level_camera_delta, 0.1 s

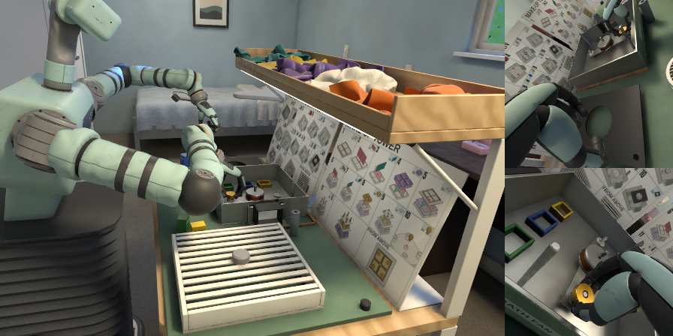R -46 471 961, -2 100 0, 98 1 19, 20, tips 12 24 104, 18 57 105, 3 56 105. L -146 375 1271, 1 100 0, -82 0 57, 19, tips 14 -17 90, 14 -61 92, 5 -36 62. Base. Camera 521, 2 37 93, 100 -4 0

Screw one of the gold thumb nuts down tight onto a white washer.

R501500501499542498486t502510497i499492498m500497499 L500500500500500500501t500500500i500500500m500500500 B500500500
